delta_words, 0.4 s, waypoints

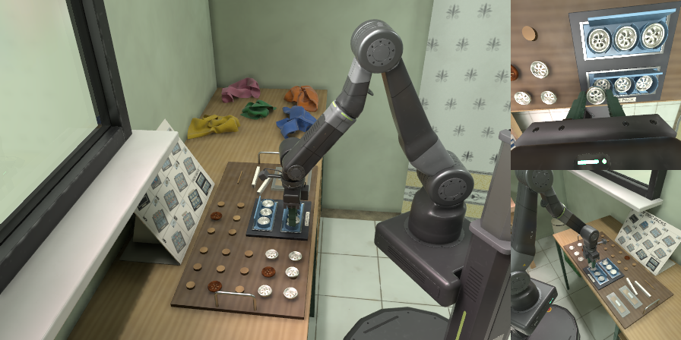R 73 868 1093, 0 100 0, 16 0 99, 37. Base. Camera 938, -3 53 84, 100 5 0

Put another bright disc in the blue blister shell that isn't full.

R left 3 down 15 away 15 tipaway 0 close 2 B500500500
